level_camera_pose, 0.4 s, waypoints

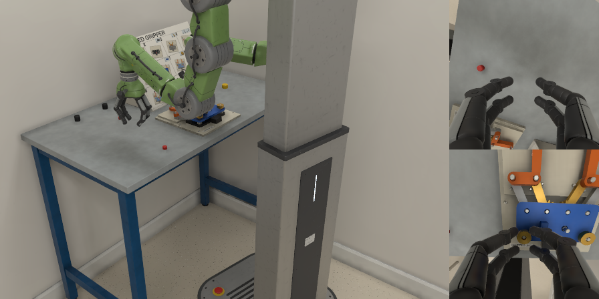R -98 705 1597, -1 100 0, 57 0 82, 17, tips 18 -16 147, 18 17 147, -18 17 147, -18 -16 146. L -319 685 1477, 0 100 1, -97 0 25, 36, tips 18 26 146, 18 -26 147, -18 -27 147, -18 27 147. Base. Camera 776, 0 48 88, 100 1 0
R475676649499600500557500582017t500500500i500500500m500500500r500500500 L420671619500600501403500525036t500500500i500500500m500500500r500500500 B500500500

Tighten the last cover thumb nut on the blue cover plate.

R475676649499600500482500598017t501499500m500501500 Lt500501500
